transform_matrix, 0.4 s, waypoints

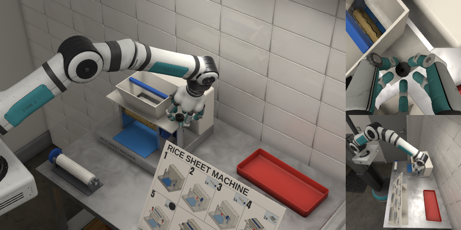R 720 -48 196, -7 39 -92, 6 -92 -39, 40, tips 0 -28 147, 26 -9 147, 16 22 147, -16 23 147, -27 -9 147. Base. Camera -195 -1189 1438, 47 60 -65, 78 -63 -3
matrix: 0.996 0.061 -0.071 0.720 0.084 -0.918 0.387 -0.048 -0.042 -0.391 -0.919 0.196; gripper: 0.040; thumb: 0.000 -0.028 0.147; index: 0.026 -0.009 0.147; middle: 0.016 0.022 0.147; ring: -0.016 0.023 0.147; little: -0.027 -0.009 0.147
base: 0.000 0.000 0.000

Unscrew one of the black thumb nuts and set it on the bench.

matrix: 0.692 -0.718 -0.070 0.720 -0.646 -0.660 0.383 -0.047 -0.321 -0.220 -0.921 0.196; gripper: 0.039; index: 0.026 -0.008 0.147; middle: 0.016 0.023 0.147; little: -0.028 -0.008 0.146
